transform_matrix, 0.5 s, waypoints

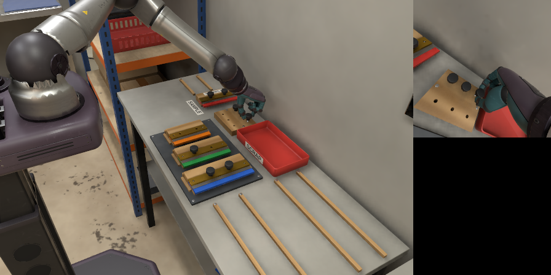R 652 72 901, 0 0 -100, 100 0 0, 10, tips 15 29 124, 16 64 125, 6 43 70, -10 40 62, -21 39 56. Base. Camera 76 -731 1552, 36 71 -61, 89 -46 0
matrix: 0.000 1.000 -0.001 0.652 1.000 0.000 -0.001 0.072 -0.001 -0.001 -1.000 0.901; gripper: 0.010; thumb: 0.015 0.029 0.124; index: 0.016 0.064 0.125; middle: 0.006 0.043 0.070; ring: -0.010 0.040 0.062; little: -0.021 0.039 0.056
base: 0.000 0.000 0.000

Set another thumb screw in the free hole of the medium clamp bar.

matrix: 0.001 1.000 -0.002 0.580 1.000 -0.001 -0.001 0.042 -0.001 -0.002 -1.000 0.942; gripper: 0.000; thumb: 0.016 0.039 0.121; index: 0.017 0.053 0.122; middle: 0.006 0.043 0.065; ring: -0.010 0.041 0.057; little: -0.021 0.040 0.052
